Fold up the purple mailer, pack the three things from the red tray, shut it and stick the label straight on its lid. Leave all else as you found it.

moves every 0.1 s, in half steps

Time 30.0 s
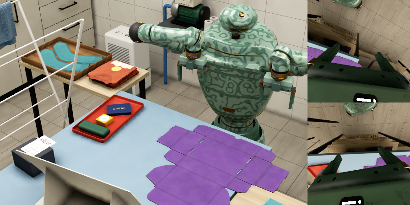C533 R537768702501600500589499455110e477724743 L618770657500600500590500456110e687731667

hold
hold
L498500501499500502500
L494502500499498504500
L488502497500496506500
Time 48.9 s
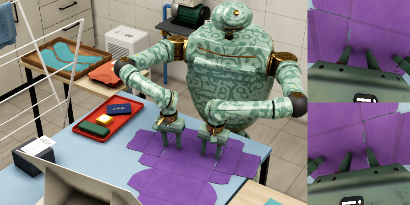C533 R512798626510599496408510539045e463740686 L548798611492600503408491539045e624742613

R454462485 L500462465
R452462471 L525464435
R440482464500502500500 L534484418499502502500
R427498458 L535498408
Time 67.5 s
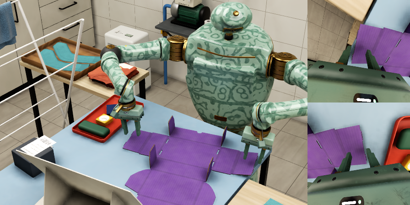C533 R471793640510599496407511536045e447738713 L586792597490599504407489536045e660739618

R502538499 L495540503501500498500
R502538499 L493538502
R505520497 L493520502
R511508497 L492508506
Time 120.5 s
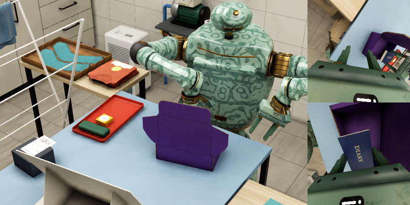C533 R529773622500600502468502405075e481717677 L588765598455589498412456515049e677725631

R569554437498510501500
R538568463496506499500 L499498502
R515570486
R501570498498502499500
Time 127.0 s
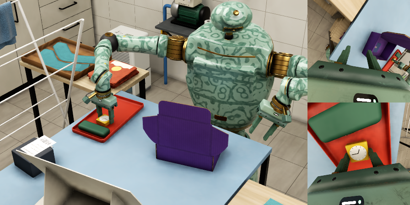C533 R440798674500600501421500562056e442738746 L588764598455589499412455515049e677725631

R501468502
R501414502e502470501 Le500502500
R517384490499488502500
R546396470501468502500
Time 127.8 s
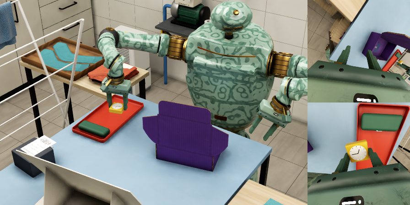C533 R458775661500600501402499521055e444726732 L588764598455589499412455515049e677725630

R598496435498432499500
R599496433499430498500e528474412
R599496433499432498500
R598496435499432498500
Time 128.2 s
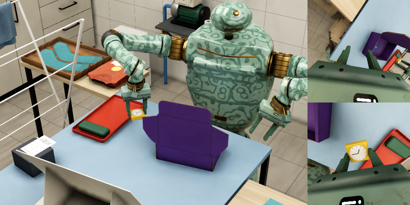C533 R478774648500600501404500473055e450721714 L588765598455589499412456515049e677725630

R598496435498430499500
R599496433498430499500
R599496433499430498500
R597496432501432498500
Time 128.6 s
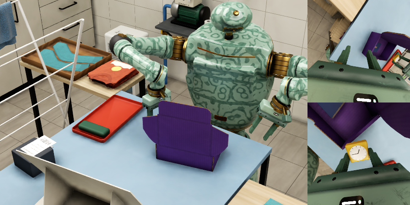C533 R499773634500600501429501429055e461718695 L588764598455589499412455515049e677725630

R589512438498436499500
R580540446498444499500
R555562462498460499500
R525568480
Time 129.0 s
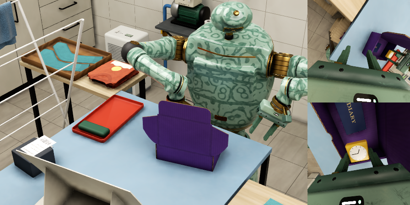C533 R515780623499600501462501408055e473720681 L588765598455589499412455515049e677725630

R506568495499496498500
R499566502
R499556502
R499542502
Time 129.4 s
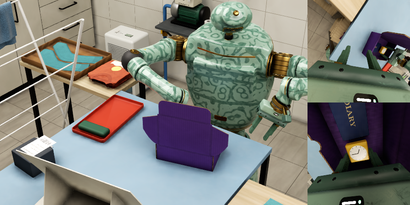C533 R516793622500600501463501407055e472728679 L588764598455589499412455515049e677725630

R499524502
R499510502
R500502500
hold
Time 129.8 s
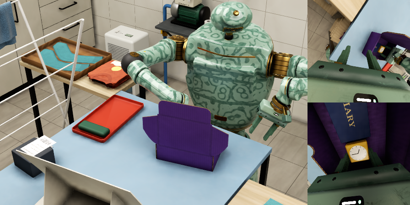C533 R516797622500600500463501407055e472730679 L588764598455589499412455515049e677725630

hold
R499498502500500500511
hold
hold
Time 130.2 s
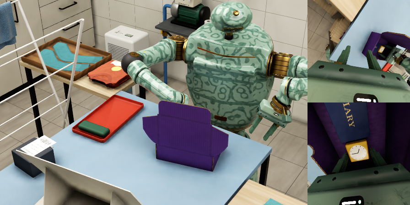C533 R516797622500600501463501407066e472730679 L588764598455589499412455515049e677725630

hold
R500466500
R500406500
R483374510499510502500
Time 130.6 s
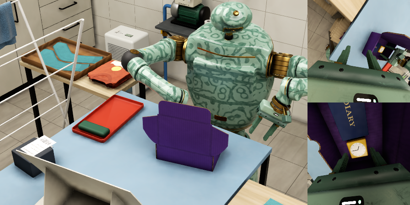C533 R516789622500600501463501407066e472725680 L588765598455589499412455515049e677725630

R448382527500526500500
R410422544500546500500
R382464555500560500500
R380490554502570501500
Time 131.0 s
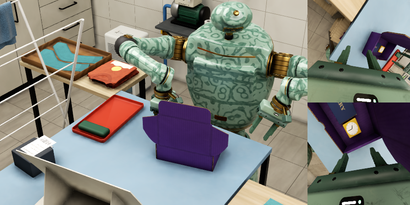C533 R499772630500600500438500421066e463716693 L588764598455589499412455515049e677725630

R397498545502574501500
R421500535502574501500
R433500528501574502500
R439500524501576502500
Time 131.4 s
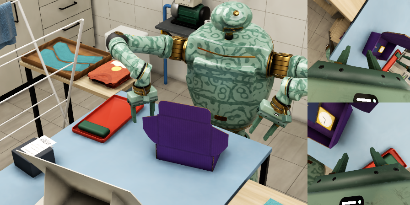C533 R481771637500600500407501464066e455718705 L588764598455589499412455515049e677725630

R444500521500574500500
R448500520500574500500
R450500521499574502500
R451498519501572502500
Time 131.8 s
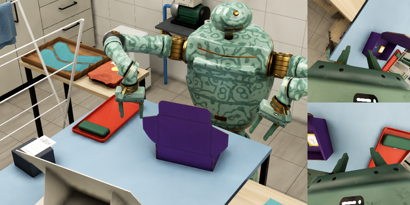C533 R470771641500600500402500518066e451721712 L588764598455589499412455515049e677725630

R451498519500572500500
R448500520500574500500
R448500520499574502500
R449498518501574502500
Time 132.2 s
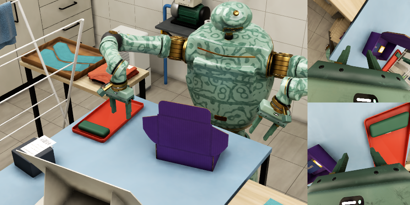C533 R459771645500600500424500565066e448723717 L588764598455589499412455515049e677725630

R451498519502572501500
R449500518500572500500
R448500520500574500500
R448500520499574502500
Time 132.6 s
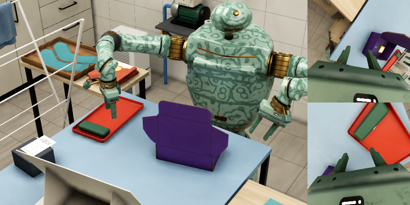C533 R449771648501600500462500592066e446725721 L588764598455589499412455515049e677725630

R451500519501574502500
R451500519500574500500
R449502518500574500500
R451516519500570500500
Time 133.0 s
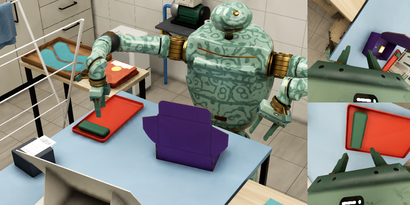C533 R437772653501600500521500598066e445727724 L588764598455589499412455515049e677725630

R456540516502564501500
R469544512501546502500
R483526508499522502500
hold
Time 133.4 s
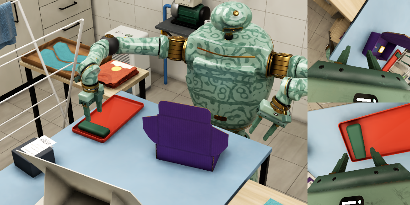C533 R430779655500600501552499585066e444731726 L588765598455589499412455515049e677725630

R502498501
hold
hold
R500516500500500500503
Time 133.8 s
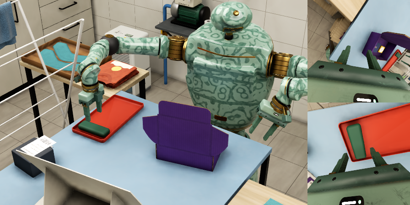C533 R430779655500600500552500585066e444731726 L588764598455589499412455515049e677725630

R498534499
R496546499500502500500
R494544498
R498544501
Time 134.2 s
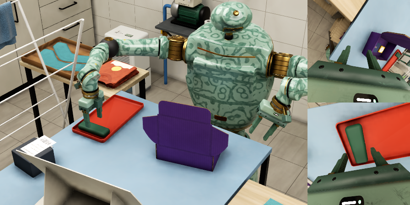C533 R430787655500600501553500585069e444735726 L588764598455589499412455515049e677725630

R499544502e499512504
R502544501
R500538500
R501526502
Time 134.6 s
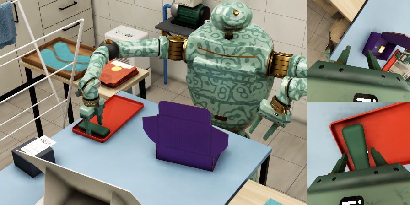C533 R430797655500600500553500585069e443738726 L588764598455589499412455515049e677725630

hold
hold
R500498500
hold
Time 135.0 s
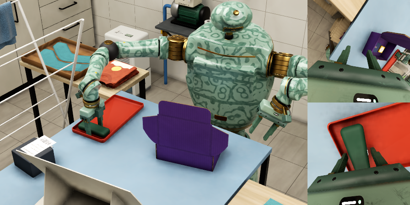C533 R430798655500600500553500585069e443739726 L588764598455589499412455515049e677725630

R500500500500500500496
hold
R501498502500500500496
hold
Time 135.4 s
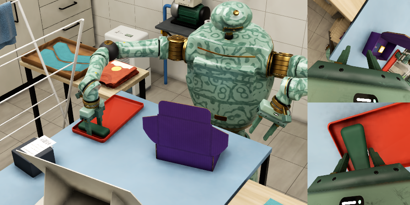C533 R430798655500600500553500585062e443739726 L588764598455589499412455515049e677725630

R500498500500500500496
hold
R500500500500500500496
hold
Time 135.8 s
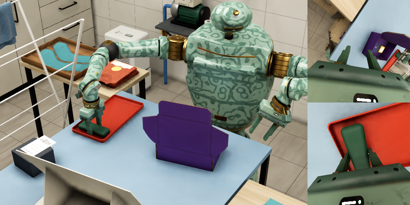C533 R429798655500600500553500585054e443739726 L588764598455589499412455515049e677725630

R501498502500500500496
hold
R500498500500500500496
hold
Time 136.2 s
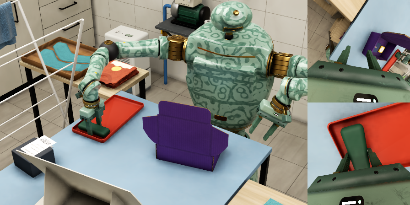C533 R430798655500600501553499585052e443739726 L588764598455589499412455515049e677725630

R500490500
R499442502
R506394500
R539386488500498500500
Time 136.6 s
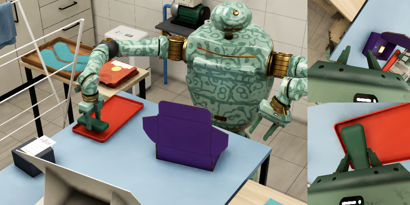C533 R430787655500600500553500585052e444734726 L588764598455589499412455515049e677725630

R574408476500494500500
R604448464502492501500
R625476457500490500500
R634492456500490500500
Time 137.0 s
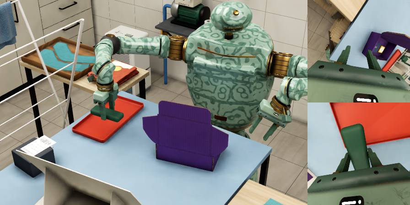C533 R449774648500600500548500588052e446728720 L588764598455589499412455515049e677725630

R634494456500490500500
R634494456501490498500
R634494456501490498500e534490427
R632494453498490499500e545486417
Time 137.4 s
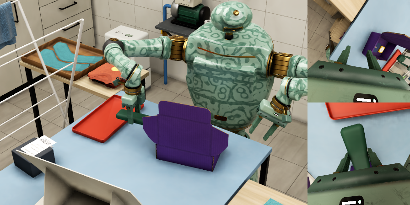C533 R473773640500600501543499590052e452727706 L588764598455589499412455515049e677725630

R632494449498492499500
R633496445
R633498445501498498500
R629500444499498498500
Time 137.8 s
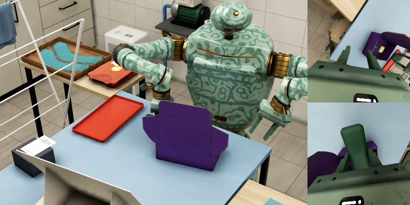C533 R504773628500600501539499592052e465725687 L588764598455589499412455515049e677725630

R626504445498496499500
R610528453
R588552463
R550560479
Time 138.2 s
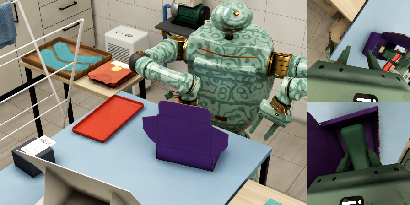C533 R527778618499600501537499593052e481728673 L588764598455589499412455515049e677725630

R517552490
R501546498
R499542502
R499538502
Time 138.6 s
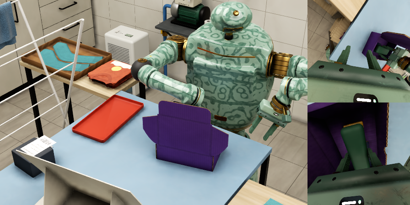C533 R530789617500600501537500593052e482735672 L588764598455589499412455515049e677725630

R499530502
R500516500
hold
hold
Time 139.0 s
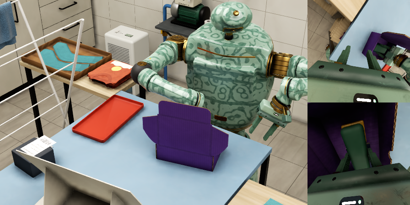C533 R530793617500600500537500593052e482737671 L588764598455589499412455515049e677725630

hold
R499500502500500500510
hold
hold
hold
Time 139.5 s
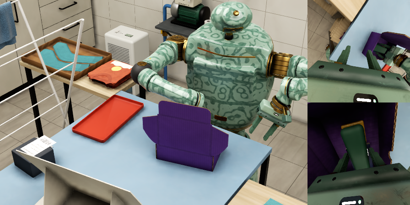C533 R530793617500600500537500593062e482738671 L588764598455589499412455515049e677725630

R499468502 L495496496495510503500
R500418500 L484490491485528508500
R486388511497500495500 L477484487478540512500
R464390529495500488500 L475482484473546513500
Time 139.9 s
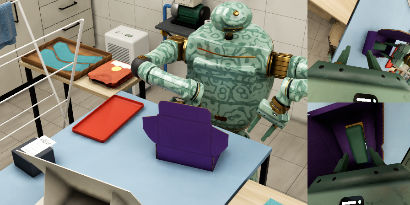C533 R529782617500600500537500593062e481729673 L586763596451587499416454530049e676726629

R435416550494500479500 L473482484473546513500e490500493
R415440563491500472500 L473482484475544514500e490498493
R405454568489500468500 L475482484475544514500
R403458569487500465500 L475482486473546515500
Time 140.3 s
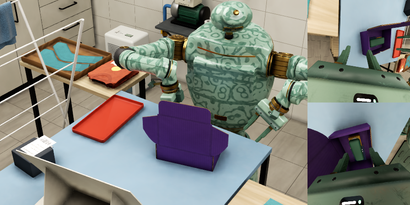C533 R512765629519598493537500593062e461728690 L580759592442581502440455566049e674726628

R415460554483500458500 L475484486475544514500
R431458530480500446500 L475484484475544514500
R450458506476498439500 L475482484475544514500
R460456493475500436500 L477484485475546514500
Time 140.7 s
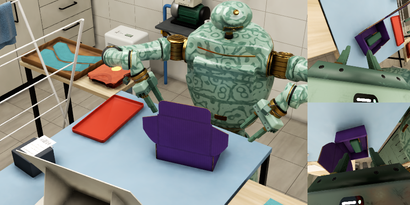C533 R497756636553583479537500593062e448738710 L575756589435576508470465588049e669727625

R469456485475500434500 L477484487473546513500
R469456478476500433500 L477484487473546515500
R473456465473500434500 L477484487475544515500
R480454446473500434500 L479486486475544514500
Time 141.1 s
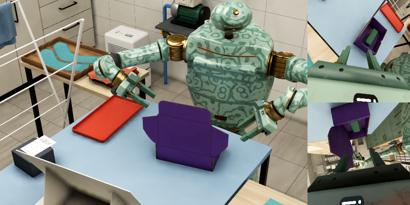C533 R491746631583545468537500593062e446749716 L570753586432571517504481598049e663728621

R490452422473500434500 L479484486473546513500
R495452394473500434500 L479484486473546513500
R500464406480500448500 L482488491480536511500
R504484449491500472500 L491494495490518505500
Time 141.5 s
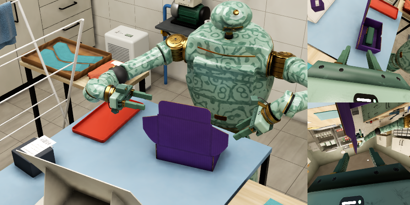C533 R489738613593501464536500593062e454758701 L565750583432568526535499594049e654728618

hold
hold
R502500501500502500500
hold
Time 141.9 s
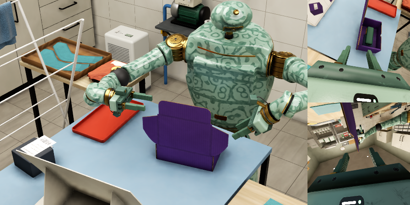C533 R489737611593497463537500593062e455759699 L565749583432568527537500593049e653728617

hold
hold
L501498502
R501498502 L503498503
hold
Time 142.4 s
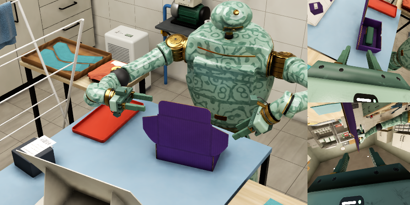C533 R489737611593497463537499593062e455759699 L565750583432568527537500593049e654728618

hold
R502498501
hold
R506498500500500500497 L497502503500500500497
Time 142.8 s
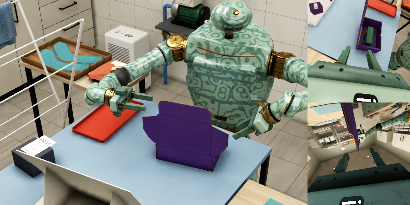C533 R489737611593497463537499593062e455759699 L565749583432568527537500593049e654728618

R526498489500500500497 L479520508
R548496477501500498497 L458540515502500501497
R561496468 L449552518e476514489
R559496469502500499497 L451548517502500499497e476516491
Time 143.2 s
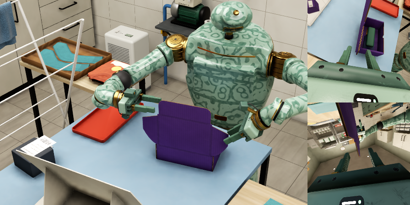C533 R497737607593496463537499593056e458760696 L558757585432568528537499593043e651731616

R539496482 L469530514e481514492
R514496496500500500497 L490510505500500500497e496506499
hold
R501498502500500500497
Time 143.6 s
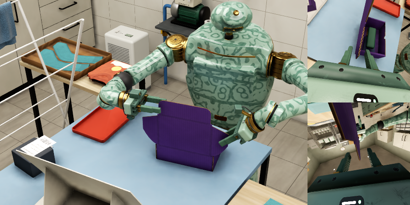C533 R502736605593496463537498593047e459760693 L554761587432568528537498593037e649732615

hold
R499500502500500500497
hold
R499498502500500500497 L499498502500500500497
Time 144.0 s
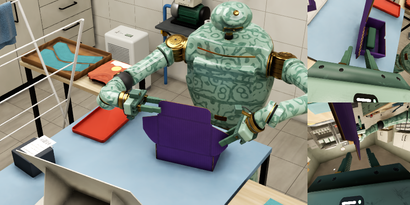C533 R502736605593496463537498593041e459760693 L554761587432568528537498593037e649732615

Re494488505
R502500501500500500497e486474511
Re484466512
R499498502500500500497e486466513
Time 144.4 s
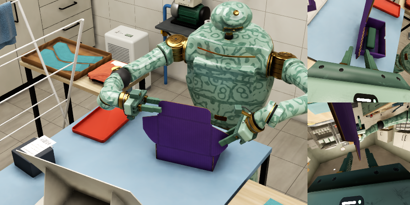C533 R502736605593496463537498593038e457756695 L554761587433568528537498593034e648732615

R499498502e486464511
Re489464509
Re491470508
R499498502
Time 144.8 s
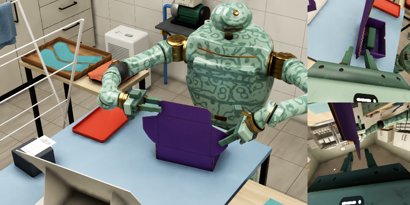C533 R502736605593496463537498593035e455749697 L554761587433568528537498593034e648732615

hold
hold
hold
R502500501500500500497 L501500502500500500497
R502500501500500500497
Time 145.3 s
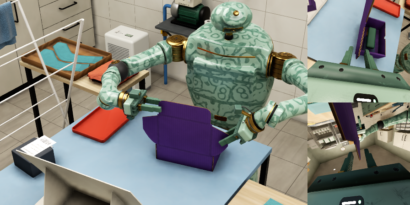C533 R502736605593496463537498593034e455749697 L554761587433568528537498593034e648732615

R500498500500500500497 L500500500500500500497
R499498502 L500498500
R501498502500500500497 L499498502500500500497
L501498502
